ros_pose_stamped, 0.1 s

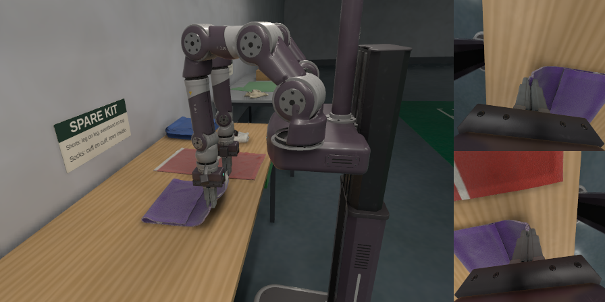R 333 -129 885, -1 0 -100, -100 0 1, 5. L 327 116 886, -2 0 -100, 100 1 -2, 6. Base. Camera 55 887 1401, 24 -89 -38, -97 -24 -5
right_pose: {position: {x: 0.3327, y: -0.1287, z: 0.8853}, orientation: {x: 0.708, y: -0.706, z: -0.004, w: 0.006}}
right_gripper: {position: 0.0047}
left_pose: {position: {x: 0.3265, y: 0.1164, z: 0.8861}, orientation: {x: -0.703, y: -0.711, z: 0.008, w: 0.008}}
left_gripper: {position: 0.0060}
base: {forward: 0.0000, left: 0.0000, turn_left: 0.000}

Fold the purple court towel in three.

right_pose: {position: {x: 0.3461, y: -0.1278, z: 0.8955}, orientation: {x: 0.708, y: -0.706, z: -0.011, w: 0.021}}
right_gripper: {position: 0.0042}
left_pose: {position: {x: 0.3401, y: 0.1170, z: 0.8963}, orientation: {x: -0.703, y: -0.711, z: 0.015, w: 0.025}}
left_gripper: {position: 0.0061}
